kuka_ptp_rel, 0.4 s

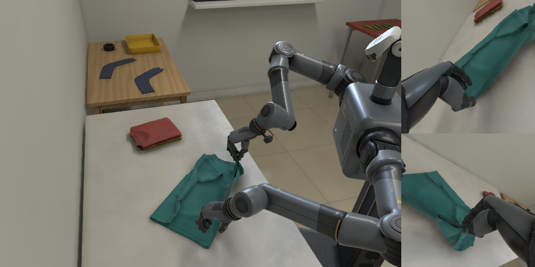R joints 102 38 -92 120 61 -81 111, 493 82 923, 0 -1 -100, 100 -4 0, 0, tips 16 38 125, 24 50 125, 6 50 125, -13 48 121. L joints 7 94 -23 122 70 -39 23, 530 349 838, 1 0 -100, -94 33 -1, 28, tips 17 -25 123, 25 -69 124, 6 -69 125, -15 -69 121. Torso joints 556. Base. Camera 463 999 1671, 15 -80 -58, -98 -19 2

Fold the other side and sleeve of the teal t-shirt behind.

R: PTP_REL {A1 -0.16, A2 0.55, A3 -0.03, A4 -0.43, A5 -0.25, A6 1.04, A7 -1.83}
L: PTP_REL {A1 0.25, A2 -1.01, A3 -0.66, A4 -0.70, A5 -0.64, A6 -0.01, A7 -0.44}
L: GRIP(27.4)
